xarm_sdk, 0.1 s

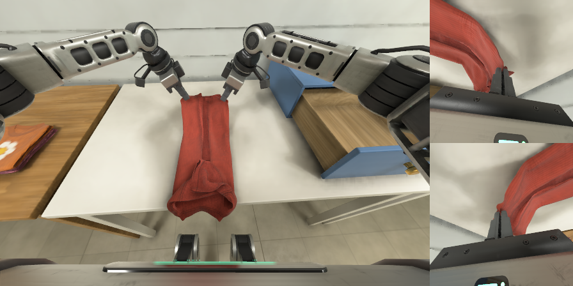R 579 -35 908, 19 35 -92, -94 32 -7, 2. L 586 111 908, 18 -36 -92, 95 31 7, 3. Base. Head 0 52. Camera 116 0 1217, 62 0 -78, 0 -100 0
right.set_servo_cartesian([579.0, -35.1, 907.5, -175.4, 23.3, -106.9])
right.set_gripper_position(19)
left.set_servo_cartesian([585.9, 110.7, 907.6, 175.7, 23.3, 106.5])
left.set_gripper_position(21)
base.move(0.0, 0.0, 0.0)
head.move(0.1, 51.6)

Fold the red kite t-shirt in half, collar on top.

right.set_servo_cartesian([563.9, -35.0, 925.3, -173.4, 22.4, -103.7])
right.set_gripper_position(27)
left.set_servo_cartesian([569.7, 110.5, 924.5, 173.6, 22.7, 102.9])
left.set_gripper_position(24)
